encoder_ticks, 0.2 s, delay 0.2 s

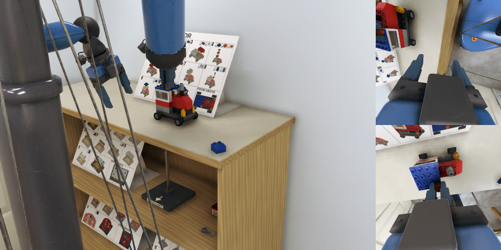R joints -45 22 85 0 -106 43, 424 125 133, 0 0 -100, 2 -100 0, 14. L joints -15 -43 139 0 -76 -79, 249 170 123, 33 -9 -94, -94 5 -34, 73. Torso joints 761. Base. Camera -445 -738 458, 69 62 -36, 66 -75 -3
1540,2296,3011,2048,838,2542,14,1874,1559,3633,2045,1180,1153,73,761,0,0,2048

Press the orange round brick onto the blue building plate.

1540,2294,3013,2048,836,2542,0,1874,1559,3635,2045,1179,1154,73,760,0,0,2048
